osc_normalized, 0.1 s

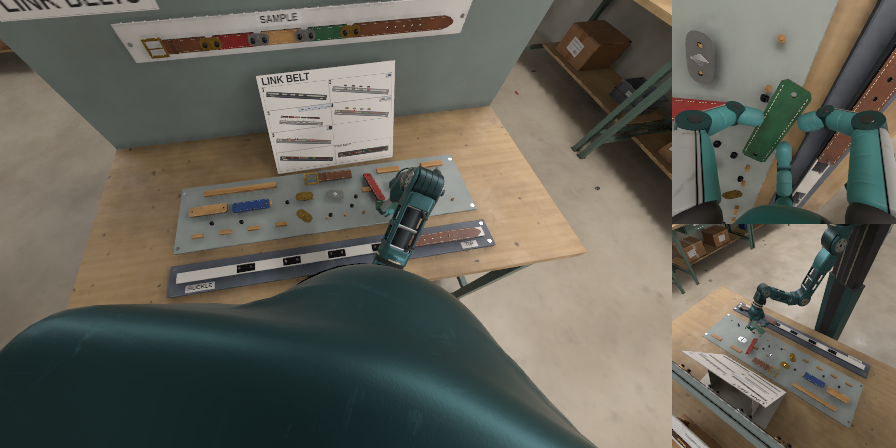R 528 -28 47, 3 1 -100, -96 -28 -3, 40, tips 0 -34 138, 22 13 135, -22 13 135. Base. Head 19 62. Camera 90 21 713, 44 15 -89, 33 -95 0

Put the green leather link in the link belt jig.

[-0.114, 0.071, -0.001, 0.005, -0.017, 0.045, 0.66, 0.000, 0.000, 0.000, 0.000, 0.000, 0.000, 0.000, 0.000, 0.000, 0.000, 0.000, 0.000, 0.000, 0.000]
